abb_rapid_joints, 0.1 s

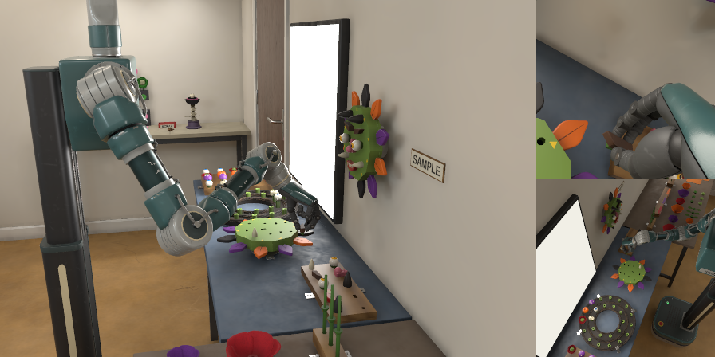R joints 25 21 -40 107 3 -89 52, 531 -63 118, 0 0 -100, 98 -18 0, 7, tips 15 36 124, 24 58 126, 7 59 125, -10 42 56, -22 41 52. Torso joints 803. Base. Camera 198 -1295 626, 18 94 -28, 98 -19 -1
MoveAbsJ [24.6,20.7,-40.5,107.2,2.9,-88.8,51.9], vmax, fine, tool0;
g_MoveTo 6.9;
Set_thumb [14.7,36.5,124.4];
Set_index [23.5,57.9,125.5];
Set_middle [6.6,58.9,125.3];
Set_ring [-9.6,41.6,56.4];
Set_little [-21.9,41.3,51.5];
Set_torso [803.2];
Set_base [0.0,0.0,0.0];

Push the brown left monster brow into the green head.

MoveAbsJ [25.0,13.7,-45.1,106.2,-2.9,-92.8,54.8], vmax, fine, tool0;
g_MoveTo 0.0;
Set_thumb [17.0,51.6,119.4];
Set_index [22.4,50.3,122.5];
Set_middle [5.8,51.5,121.9];
Set_ring [-10.7,43.5,55.5];
Set_little [-21.5,41.0,51.7];
Set_base [0.0,0.1,0.0];
